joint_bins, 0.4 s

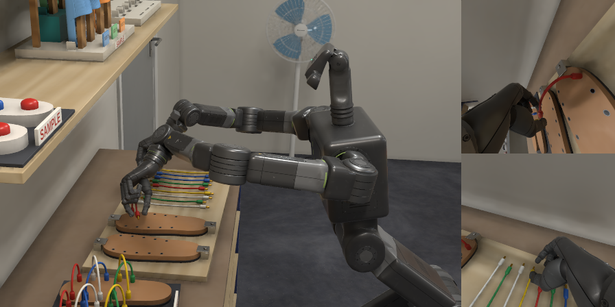R joints 78 49 -58 99 62 -65 64, 611 -185 85, 7 46 -88, 99 -15 0, 9, tips 15 30 124, 15 65 125, 6 44 75, -10 40 66, -21 39 60. L joints 109 7 -103 69 55 -105 54, 619 124 96, -14 65 -74, -98 -20 1, 9, tips 15 -29 125, 15 -64 126, 6 -44 75, -10 -41 66, -22 -39 59. Torso joints 192. Base. Camera 469 1746 911, -6 -93 -37, -100 5 3

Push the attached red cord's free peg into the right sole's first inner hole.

128 128 128 128 128 128 128 26 128 128 128 128 128 128 128 128 128 128 128 128 128 128 128 128 128 128 128 128 128 128 1 128 123 128 129 134 128 128 128 128 128 128 128 128 128 128 128 128 128 128
